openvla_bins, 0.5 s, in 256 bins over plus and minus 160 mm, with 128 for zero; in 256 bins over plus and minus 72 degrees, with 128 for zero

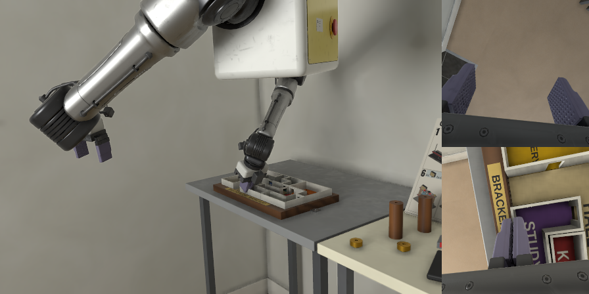R 83 131 1407, -22 76 61, 85 -16 51, 1. L -358 20 1173, 14 93 34, 80 10 -59, 94. Base. Camera 462, -6 -98 -20

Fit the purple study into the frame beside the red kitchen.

128 128 129 128 128 128 72 128 128 128 128 128 128 255 128 128 128
